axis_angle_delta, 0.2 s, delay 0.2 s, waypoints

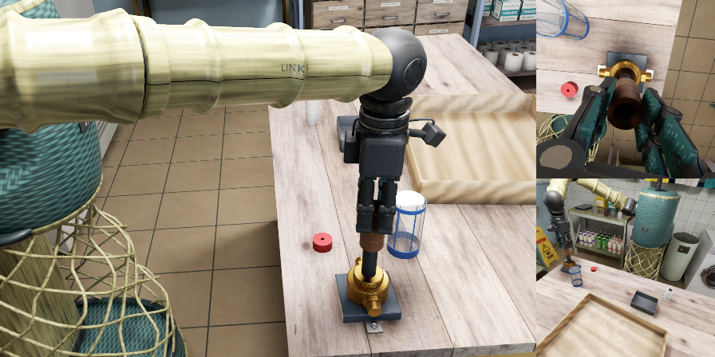R 769 -316 1051, -1 0 -100, -9 -100 0, 34. Camera 676 -893 1511, -9 82 -57, 100 7 -5

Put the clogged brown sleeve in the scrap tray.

position: 0.2 4.7 4.7; rotation: -0.47 -0.47 0.74 0.8; gripper: 2.8
